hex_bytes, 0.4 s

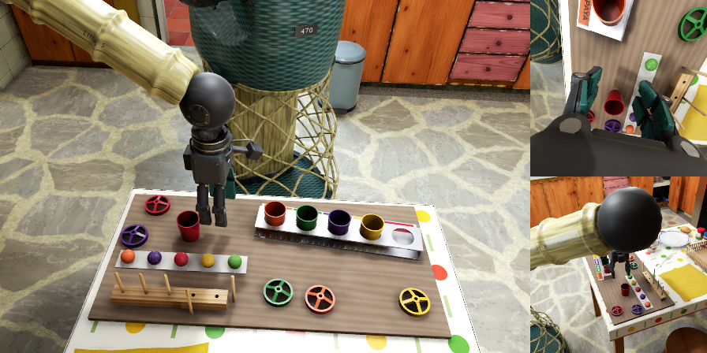R -80 592 555, 1 100 -1, -16 0 -99, 62. Camera 1401, 1 68 73, 100 -2 0

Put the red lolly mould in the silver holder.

56B85D891800800800722
